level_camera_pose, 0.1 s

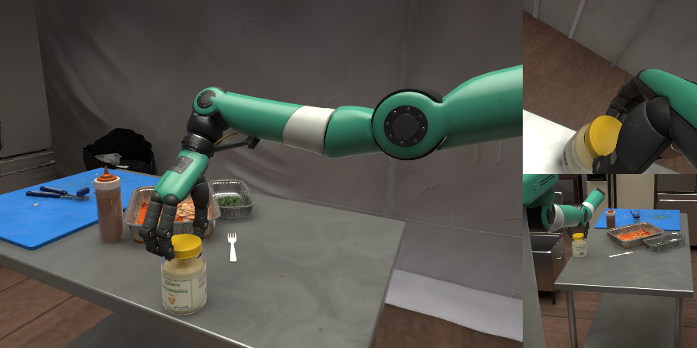R -141 316 630, -1 100 -1, -54 -1 -84, 63, tips 21 13 153, 29 97 154, 6 95 154. Camera 450, 1 28 96, 100 -2 0
R465579408499600499446499416063t500500500i500500500m500500500

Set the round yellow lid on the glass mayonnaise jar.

R465581407500600500434500425048t502525497i500484498m500491498
